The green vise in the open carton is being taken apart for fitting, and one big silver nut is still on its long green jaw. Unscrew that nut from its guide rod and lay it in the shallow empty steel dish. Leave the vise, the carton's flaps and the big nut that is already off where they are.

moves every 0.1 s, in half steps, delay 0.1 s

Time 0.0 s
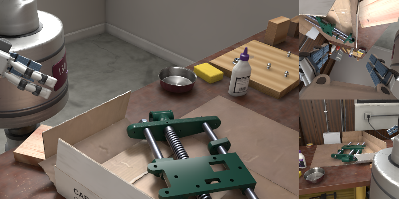C533 R442613446576558530452519585120e397504466

hold
R505500502499496502500
R514500504498490504500
R527500508498482505500
R538502513498474510500
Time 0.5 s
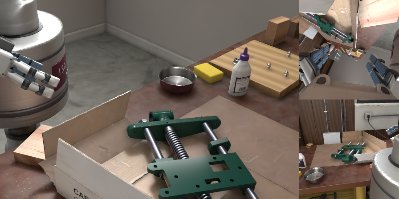C533 R443613446574559533448519583120e398504466

R546502519495468511500
R553502519494464513500
R555504520492464514500
R555504520492464514500
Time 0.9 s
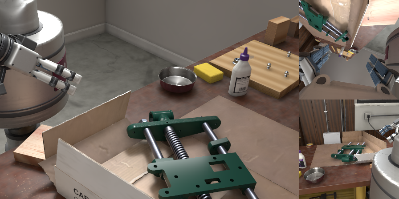C533 R453613450560566546429516569120e407503466

R556506521490464513500
R557508524491464511500
R559510524488462512500
R559510524486464511500
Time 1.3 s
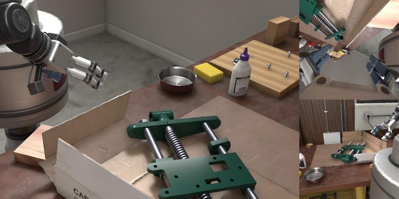C533 R464615454541574554413513548120e419504468

R561512525487464509500
R564516529485464509500
R566518530485464509500
R567518532483464508500
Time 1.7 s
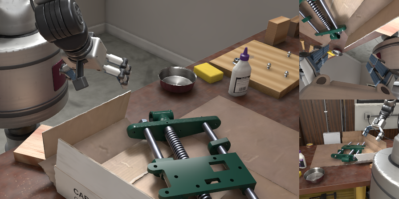C533 R476618459521581554403510523120e432505472

R568518535482466505500
R570522538482466505500
R573522542481466503500
R576524545481464503500
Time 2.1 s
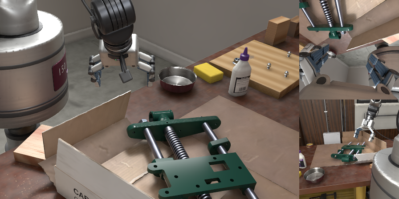C533 R489621466504588547400506498120e444508477

R572522545482466501500
R567520546483470499500
R552516536486478498500
R534510526490484498500
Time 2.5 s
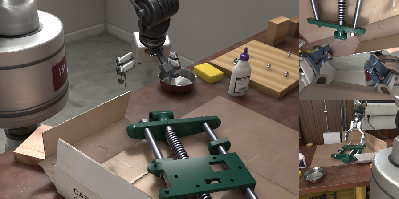C533 R504626475494593536403504475120e455511485

R518506515
R508502506498496499500
R505502504
hold
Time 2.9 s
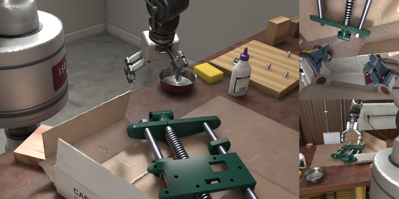C533 R507627478493594532405503469120e459512489

R501500503500500500500
R500500500
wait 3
R493514497500500500460
R487530494501500503460
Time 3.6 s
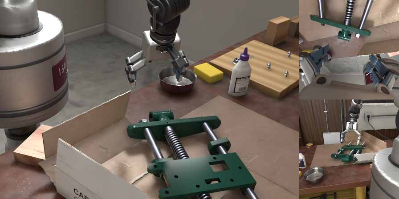C533 R508627478493594532405503469120e459512489

R484544493501500503460
R484548493501500503460
R481550494501500503460
R483548494502500501460
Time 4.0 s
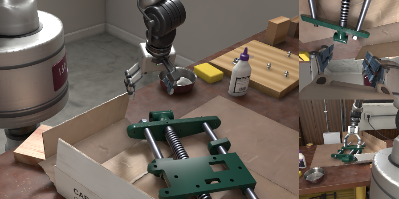C533 R505634477491594533405502469100e461516487

R485546495500500500460
R486544496500500500460
R489536500499500502464
R494528499
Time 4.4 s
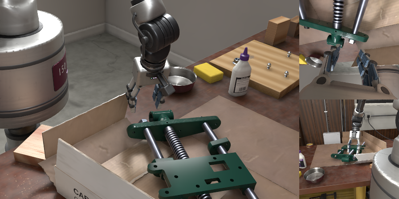C533 R501645476490594534405501469058e463521483

R496516500
R498510499
R498504499
hold
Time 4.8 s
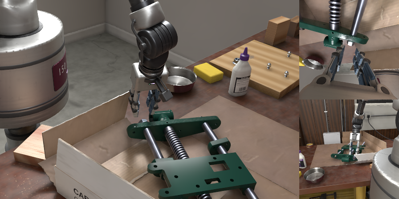C533 R500648476490594533405501469036e464523482

hold
hold
R499502502
hold
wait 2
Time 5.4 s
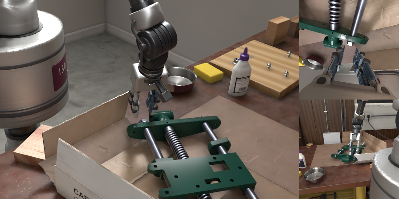C533 R500648476490594533405501469036e465523482

R500510500501500494500
R497520501499500487500
R495528502499502482500
R495528502499502482500
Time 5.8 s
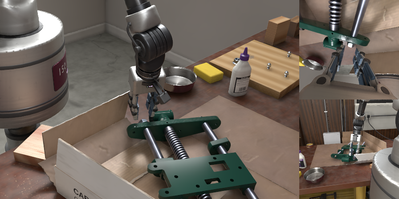C533 R500651476495594533405506469036e464523482

R496526500501502478500
R497522501502502477500
R496518500503502475500
R496516500504502477500
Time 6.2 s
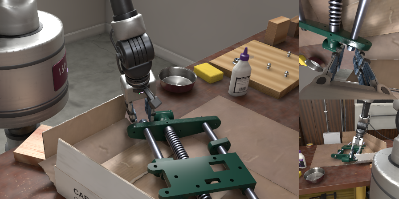C533 R499656477510594534407520471036e462523479

R498512499503502484500
hold
R500500500
R499498502500500500480
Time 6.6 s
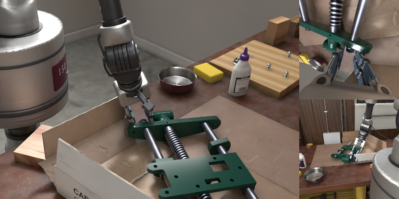C533 R499658477519592535409529472036e461524476

hold
R500500500
hold
hold
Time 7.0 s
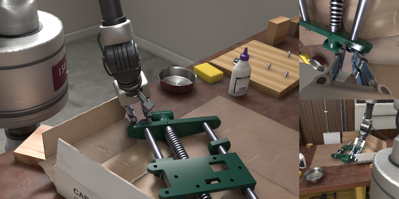C533 R499658477519592535409529472025e460524476

hold
hold
hold
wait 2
R502500501497498512500
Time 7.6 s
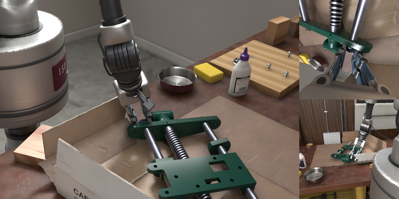C533 R499658477519592535409529472024e461524476

R504500502493498525500
R505500502488496536500
R507500503488496541500
R507500503489496539500
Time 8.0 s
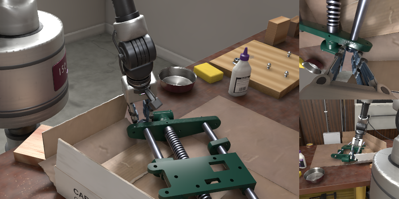C533 R500657477506595531406516470024e464524480

R507502503487496538500
R507502503487496538500
R507502503488498536500
R505502502492498523500
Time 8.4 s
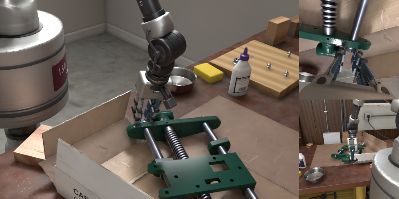C533 R501657477477595522406484469024e471530486

hold
hold
R500500500
hold
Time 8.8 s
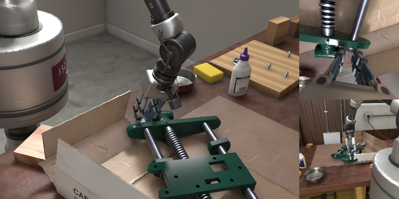C533 R501657477470593519408477469024e474533488

R500500500502500501510
R500500500503500499506
R500500500508500493500
R498498499510502483500
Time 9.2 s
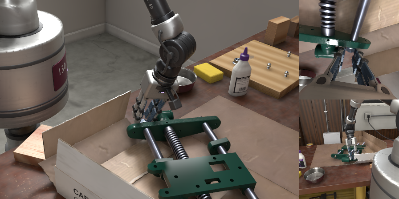C533 R501657477471593521408478468030e474534487

R498490499512502479500
R502480501512502479500
R501478498510502483500
R487484494
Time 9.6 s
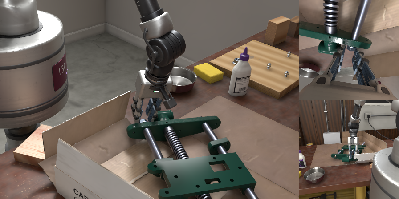C533 R501655478484595528405493468030e470529484

R481504494
R487530499
R503530503
R511502505
